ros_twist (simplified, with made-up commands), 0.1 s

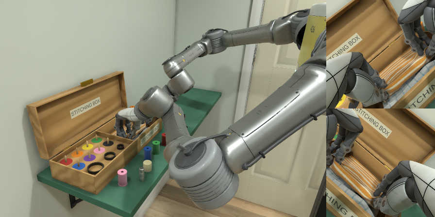R 653 -38 50, 19 3 -98, 98 8 20, 1, tips 17 43 133, 25 60 135, 6 60 135, -11 60 132. L 667 98 50, 18 -7 -98, -94 29 -19, 0, tips 17 -41 135, 25 -55 136, 6 -55 135, -12 -55 132. Base. Camera 296 808 498, 29 -87 -39, -95 -32 3

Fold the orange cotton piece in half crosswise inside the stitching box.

right_twist: {linear: {x: 0.000, y: 0.000, z: 0.000}, angular: {x: -0.01, y: 0.05, z: 0.00}}
right_gripper: {position: 0.010}
right_thumb: {thumb_x: -0.003, thumb_y: -0.009, thumb_z: 0.003}
right_index: {index_x: 0.000, index_y: 0.000, index_z: 0.000}
right_middle: {middle_x: 0.000, middle_y: 0.000, middle_z: 0.000}
right_ring: {ring_x: 0.000, ring_y: 0.000, ring_z: 0.000}
left_twist: {linear: {x: 0.001, y: 0.001, z: -0.004}, angular: {x: 0.06, y: 0.07, z: 0.00}}
left_gripper: {position: 0.000}
left_thumb: {thumb_x: 0.000, thumb_y: 0.000, thumb_z: 0.000}
left_index: {index_x: 0.005, index_y: -0.021, index_z: -0.003}
left_middle: {middle_x: 0.000, middle_y: -0.013, middle_z: -0.002}
left_ring: {ring_x: 0.000, ring_y: -0.015, ring_z: -0.001}
cmd_vel: {linear: {x: 0.000, y: 0.000}, angular: {z: 0.00}}
